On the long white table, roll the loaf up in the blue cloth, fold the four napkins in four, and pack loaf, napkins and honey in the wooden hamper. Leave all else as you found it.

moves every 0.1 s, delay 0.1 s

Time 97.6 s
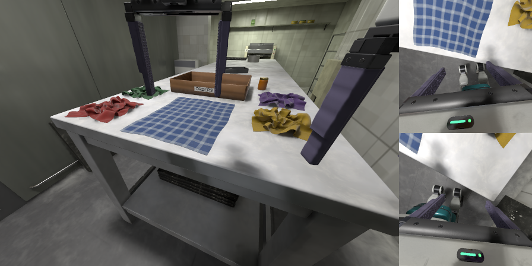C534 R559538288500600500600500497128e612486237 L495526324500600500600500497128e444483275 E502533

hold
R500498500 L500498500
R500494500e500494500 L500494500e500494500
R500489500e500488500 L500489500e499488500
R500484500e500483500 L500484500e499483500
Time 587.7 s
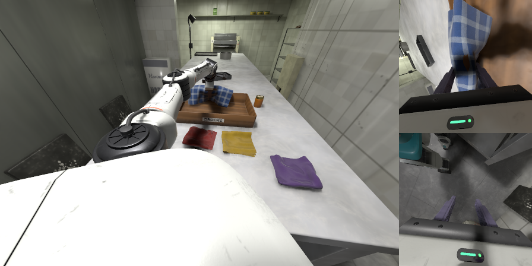C539 R585586187500600500595500532061e568532115 L520590480508572569492569428061e484544365 E572538

hold
L499499500
hold
hold
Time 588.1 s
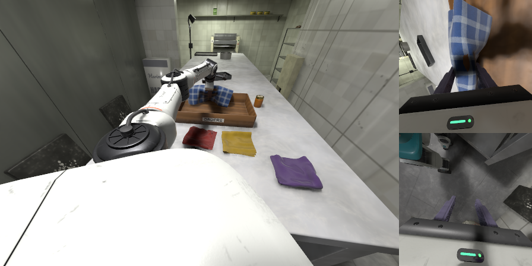C539 R585585187500600500595500532061e568532115 L520590480508572569492570429061e483544365 E572538

hold
hold
hold
hold
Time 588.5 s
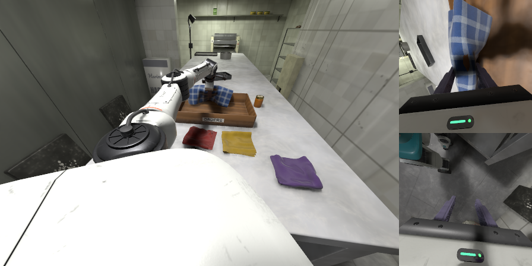C539 R585586187500600500595500532061e568532115 L520590480508572569492570429061e483544365 E572538

hold
hold
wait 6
L500501503502500500500
L501503507504500500500
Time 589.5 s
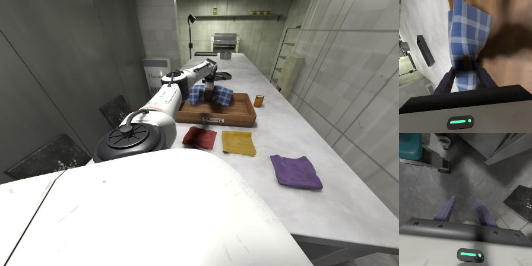C539 R585586187500600500595500532061e568532115 L520590480508572569492570429061e483544365 E572538

L501505507504500500500
L501506505
L501506501
L500507497499500500500
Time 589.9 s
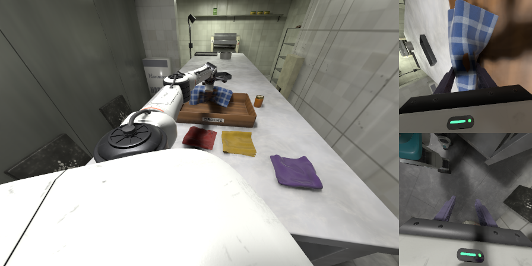C539 R585585187500600500595500532061e568532115 L520592483508569572492573432061e484545365 E572538

L498508496498500500500
L499508494497500500500
L499508493497500501500
L499507492497500501500
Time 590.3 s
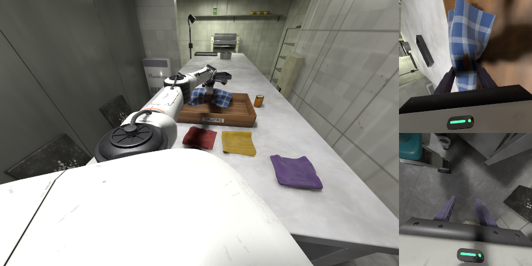C539 R585585187500600500595500532061e568532115 L520596481508571570492571430061e484546365 E572538

L499507492496500500500
L499507492496500500500
L499507492496500500500
L498506491496500501500
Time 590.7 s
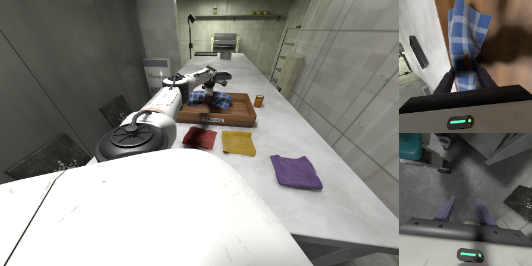C539 R585585187500600500595500532061e568532115 L519600478507575566492567426061e482547365 E572538

L499506491496500501500
L499507491496500501500
L499507491495500500500
L499506492495500500500
